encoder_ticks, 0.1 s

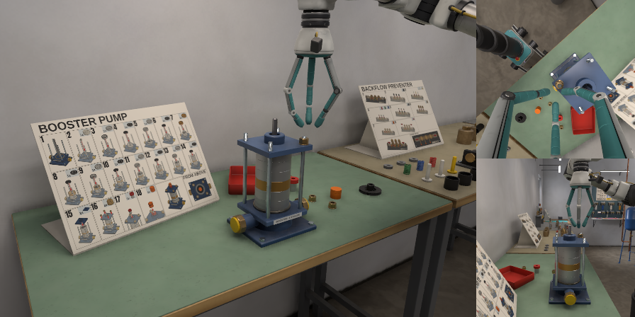R joints 114 7 -86 105 111 -91 85, 439 148 268, 0 -1 -100, 97 26 0, 27, tips 0 -20 199, 17 10 200, -17 10 199. Torso joints 316. Camera -149 811 458, 75 -58 -31, -61 -79 1
3347,2124,1075,3246,3316,1007,3010,27,0,-20,199,17,10,200,-17,10,199,316

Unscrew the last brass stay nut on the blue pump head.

3351,2101,1042,3240,3309,1046,3210,27,0,-20,199,17,10,200,-17,9,199,316
